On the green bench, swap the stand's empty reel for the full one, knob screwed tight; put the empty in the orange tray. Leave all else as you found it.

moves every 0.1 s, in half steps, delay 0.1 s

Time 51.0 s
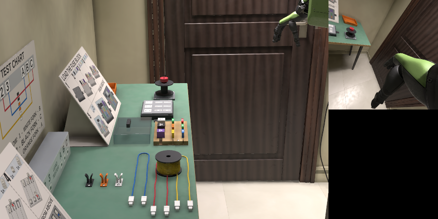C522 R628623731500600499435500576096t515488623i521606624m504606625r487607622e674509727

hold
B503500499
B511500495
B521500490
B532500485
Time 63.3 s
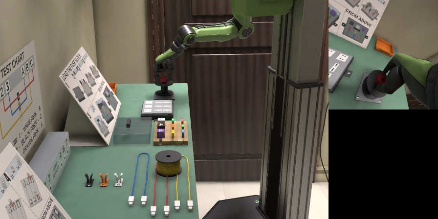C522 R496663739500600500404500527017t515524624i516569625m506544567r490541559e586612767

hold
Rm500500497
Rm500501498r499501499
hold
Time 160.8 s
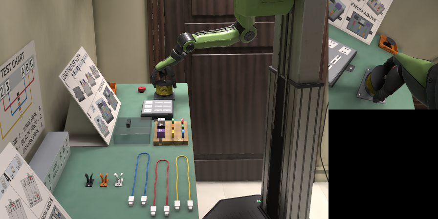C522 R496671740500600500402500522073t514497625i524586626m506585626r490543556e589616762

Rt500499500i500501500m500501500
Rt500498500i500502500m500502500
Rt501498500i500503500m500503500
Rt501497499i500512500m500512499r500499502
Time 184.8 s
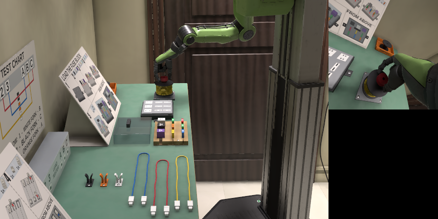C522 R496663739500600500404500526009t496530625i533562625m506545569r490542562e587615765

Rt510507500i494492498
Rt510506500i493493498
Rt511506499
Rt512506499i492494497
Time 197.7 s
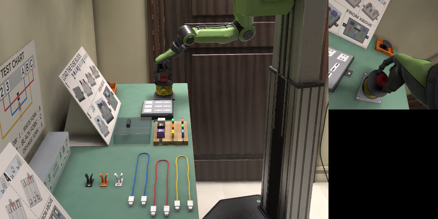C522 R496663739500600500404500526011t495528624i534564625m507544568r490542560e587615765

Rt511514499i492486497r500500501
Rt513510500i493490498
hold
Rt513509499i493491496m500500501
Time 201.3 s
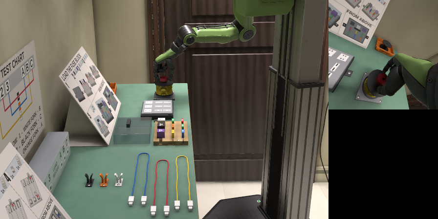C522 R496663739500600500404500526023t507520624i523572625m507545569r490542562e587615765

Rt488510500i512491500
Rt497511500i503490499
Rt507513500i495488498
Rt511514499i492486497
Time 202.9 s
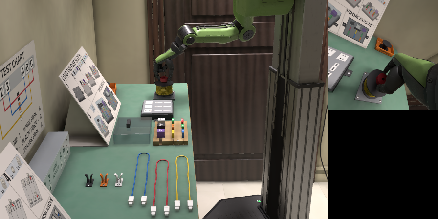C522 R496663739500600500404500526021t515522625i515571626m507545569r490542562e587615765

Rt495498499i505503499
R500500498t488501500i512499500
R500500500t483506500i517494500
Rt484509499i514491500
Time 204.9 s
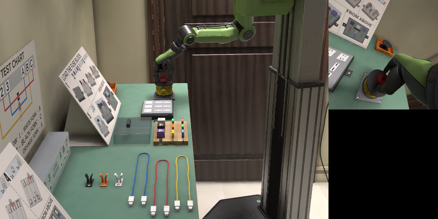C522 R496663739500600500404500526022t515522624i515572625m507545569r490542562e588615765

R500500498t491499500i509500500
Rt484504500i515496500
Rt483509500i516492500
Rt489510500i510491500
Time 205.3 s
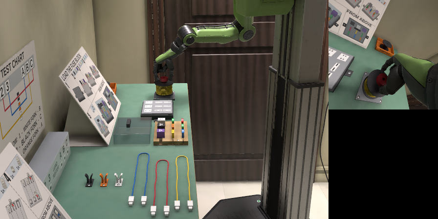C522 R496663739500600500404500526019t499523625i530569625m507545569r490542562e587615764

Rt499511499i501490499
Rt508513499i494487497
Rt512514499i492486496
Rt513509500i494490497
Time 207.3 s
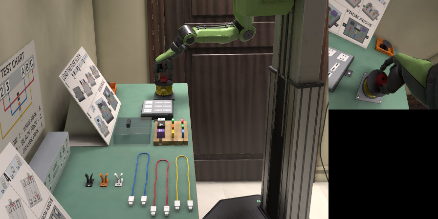C522 R496663739500600500404500526016t497525625i533567625m507545569r490542562e587615765

Rt505513499i496488498
Rt511514499i492486497
Rt513509500i493490497
hold
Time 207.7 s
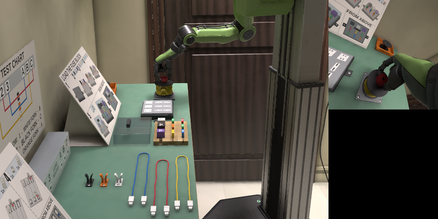C522 R496663739500600500404500526006t498532624i532561625m507545569r490542562e588615765

Rt513508499i493491496
Rt513509498i492491496
R500500498t514509498i491491496
Rt514510497i491490496
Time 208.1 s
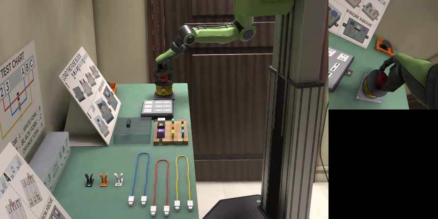C522 R496663739500600500403500526012t502528624i527565625m507545569r490542562e588615765

Rt515512497i492489496
Rt514513496i493488496
Rt512514496
Rt505500500i496500500
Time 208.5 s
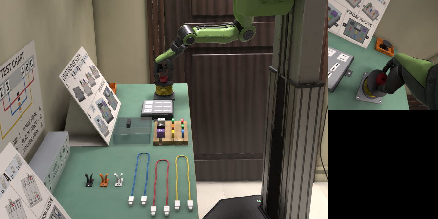C522 R496663739500600500403500526018t513524624i517569625m507545569r490542562e587615765

Rt502497500i498503500
Rt500496500i499504500
R500500500t497497500i504503500
Rt489500500i510499500
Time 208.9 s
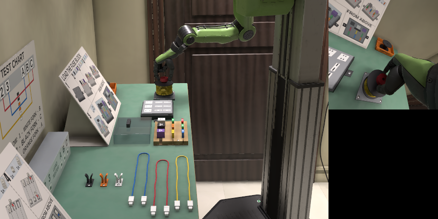C522 R496663739500600500404500526024t514520624i516573625m507545569r490542562e587615765

Rt484505500i516495500
Rt483509500i515491500
Rt491510499i508491499
Rt501512500i499489499
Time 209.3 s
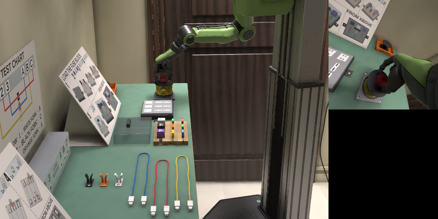C522 R496663739500600500404500526013t495527624i534565625m507545569r490542562e587615765

Rt509513499i493487497
Rt511513499i492487496
R500500500t513509500i494491497
Rt513508500i494491497
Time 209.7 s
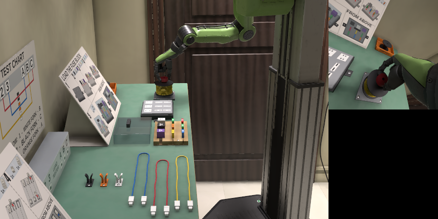C522 R496663739500600500404500526007t498531624i531561625m507545569r490542562e587615765

Rt514508499i493491496
Rt514509498i492491496
R500500498t514510497i491491496
Rt514511497i491490496
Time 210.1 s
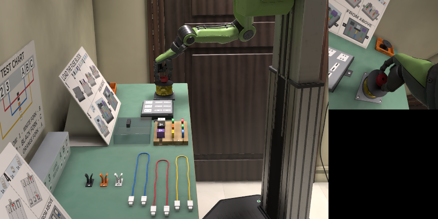C522 R496663739500600500403500526013t503527624i525566625m507545569r490542562e587615765

Rt514512496i493489496
Rt513514496i495487496
Ri497486496
Rt503498500i497502500
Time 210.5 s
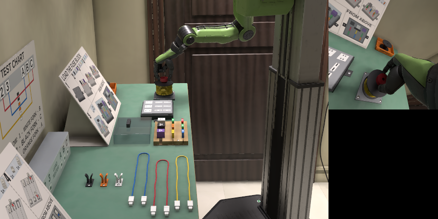C522 R496663739500600500403500526018t513524624i516569625m507545569r490542562e587615765

Rt501496500i499505500
Rt499496500i501504500
Rt493498500i508501500
Rt486503500i514497500
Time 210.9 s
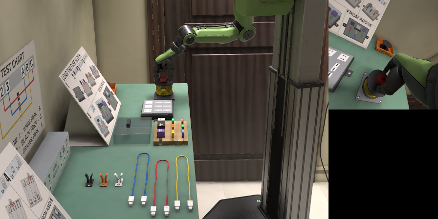C522 R496663739500600500404500526024t512520624i517573625m507545569r490542562e587615765

Rt483508500i517493500
R500500500t488510500i512491500
Rt497511499i503490499
Rt507513499i495488497
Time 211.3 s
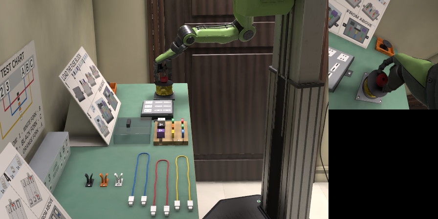C522 R496663739500600500404500526010t496529624i534563625m507545569r490542562e587615765

Rt511514499i492486496
Rt512509500i493490497
Rt512508500
Rt513508499i493491497
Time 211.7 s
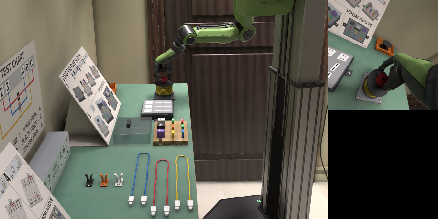C522 R496663739500600500404500526008t499530625i531561625m507545569r490542562e588615765

Rt513509498i492491496
Rt514510497i491492496
Rt514511497i491491496
Rt514513496i492489496
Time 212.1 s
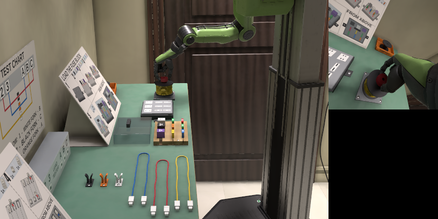C522 R496663739500600500403500526015t506526624i523566625m507545569r490542562e587615765

Rt512514496i494488496
Rt510515496i496487496
Rt503499500i497501500
Rt501497499i499504500
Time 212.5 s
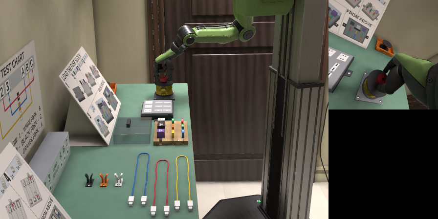C522 R496663739500600500403500526018t514523625i515569625m507545569r490542562e587615765

Rt500496499i500505500
Rt496497500i505503500
Rt489501500i512499500
Rt483506500i516494500
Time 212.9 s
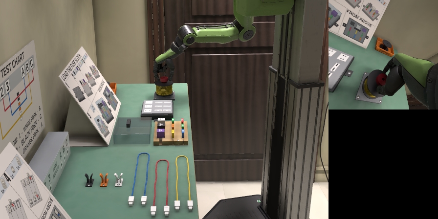C522 R496663739500600500404500526024t510520624i521573625m507545569r490542562e587615765

Rt484509500i514491500
Rt493510500i507491499
Rt503512500i498489499
Rt510514499i492487497
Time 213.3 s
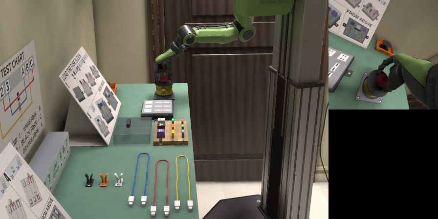C522 R496663739500600500404500526008t496530624i533562625m507545569r490542562e587615765

Rt513510500
Ri494491497
Rt513509500i494491497
Rt513509498i493491496
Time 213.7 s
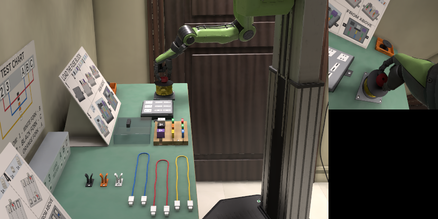C522 R496663739500600500404500526009t499529625i530562625m507545569r490542562e587615765

Rt514510498i492491496
Rt515510497i492491496
Rt515512497i492490496
Rt514513496i493489496
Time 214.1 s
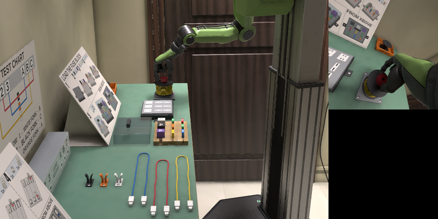C522 R496663739500600500403500526016t507525625i523567625m507545569r490542562e587615765

Ri494487496
Rt505500500i495501500
Rt502498500i497503500
Rt501496500i500505500
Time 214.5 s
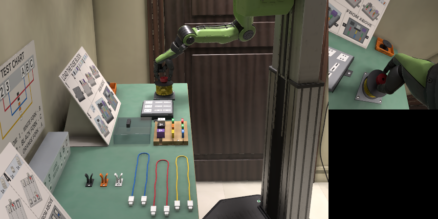C522 R496663739500600500404500526020t514523625i515570625m507545569r490542562e587615765

Rt498497499i502503500
R500500500t491499500i509501500
Rt485504500i515496500
Rt483508500i516492500
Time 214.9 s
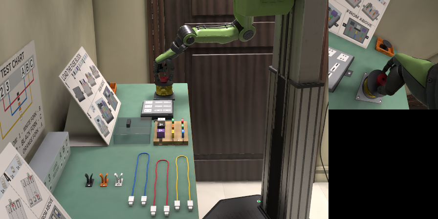C522 R496663739500600500404500526021t503522625i527571626m507545569r490542562e587615765

Rt489510500i510491500
Rt499511500i501490499
Rt508514499i494487497
Rt511514499i492486496
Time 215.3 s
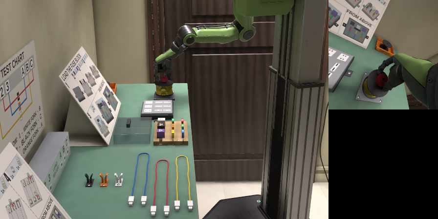C522 R496663739500600500404500526007t497531625i532561625m507545569r490542562e587615765

Rt513509500i494490497
Rt513508499i493491497
Rt513508499i492491497
Rt514509498i492491496
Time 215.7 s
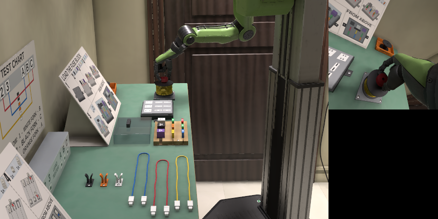C522 R496663739500600500404500526011t500528625i529563625m507545569r490542562e587615765

Rt514511497i492491496
Rt514512497i492490496
Rt513513496i492489496
Rt512514496i494488496
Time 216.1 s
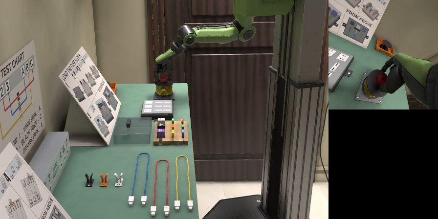C522 R496663740500600500404500526017t509524625i520568626m507545569r490542562e587615765

Rt510515496i496487496
Rt503499500i497502500
Rt501496499i499505500
Rt499496499i501505500
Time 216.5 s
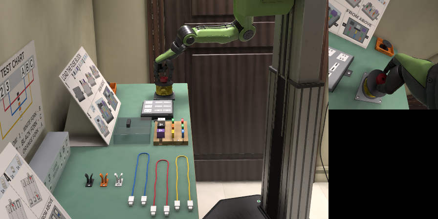C522 R496663740500600500404500526021t515522625i515571625m507545569r490542562e587615765

Rt494498500i507502500
Rt486502500i513498500
Rt482507500i516493500
Rt485509500i513492500
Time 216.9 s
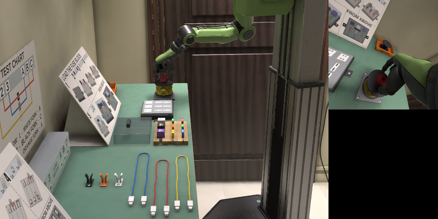C522 R496663739500600500404500526020t502522624i528570625m507545569r490542562e587615765

Rt495510500i505490499
Rt506513500i497488498
Rt512515499i492486497
Rt513509500i493490497
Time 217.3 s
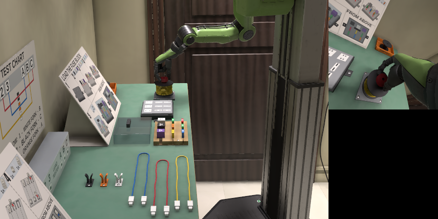C522 R496663739500600500404500526006t497531625i532560625m507545569r490542562e587615765

Ri493491497
Rt513508499i493491496
Rt513509498i492491496
Rt514510497i492491496
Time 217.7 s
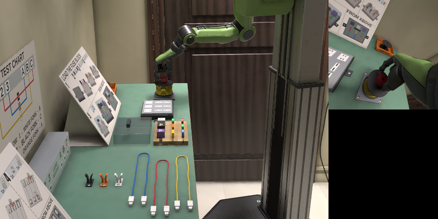C522 R496663739500600500404500526011t501528625i529563625m507545569r490542562e587615765

Rt514511497i491491496
Rt514513496i492489496
Rt513514496i493488496
Rt511515496i496487496
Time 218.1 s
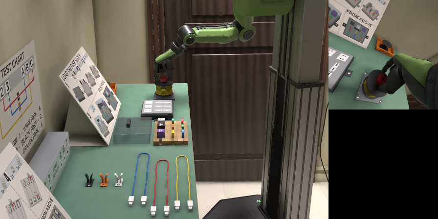C522 R496663740500600500403500526018t511524625i518568625m507545569r490542562e587615765

Rt503500500i496501500
Rt501498499i499504500
Rt500496499i500505500
Rt497497500i504503500
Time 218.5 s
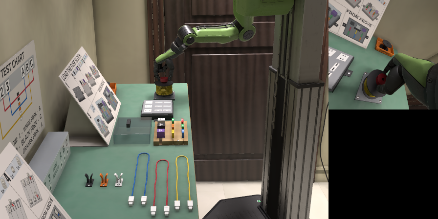C522 R496663739500600500404500526022t515521624i515572625m507545569r490542562e587615765

Rt489500500i510500500
Rt483505500i515495500
Rt483509500i515491500
Rt491510500i508491500
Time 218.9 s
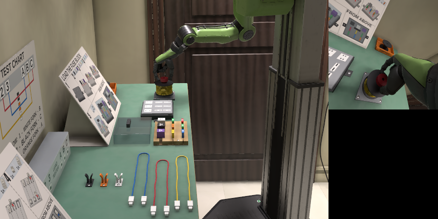C522 R496663739500600500404500526018t498524624i531568625m507545569r490542562e587615765

Rt502512500i500489499
Rt510514499i493487497
Rt511514499i492487496
Rt512509500i493490497
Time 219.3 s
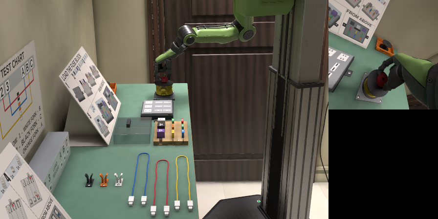C522 R496663739500600500404500526006t497532624i532561625m507545569r490542562e587615765

Rt513508500i493491497
Rt514508499i493491496
Rt514509498i492491496
Rt514510497i491490496
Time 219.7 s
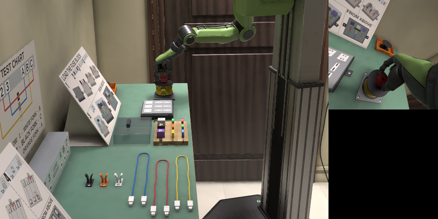C522 R496663739500600500403500526013t503527625i527565625m507545569r490542562e587615765

Rt514512497i491490496
Rt514514496i493488496
Ri495487496
Rt509515496i497486496
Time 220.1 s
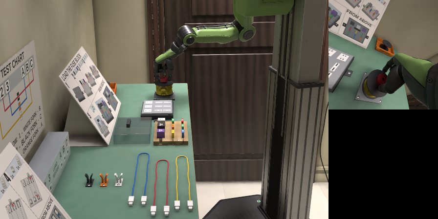C522 R496663740500600500404500526018t513524625i517568625m507545569r490542562e587615765

Rt503511497i499490497
Rt501502499i500499499
Rt500496499i500505500
hold
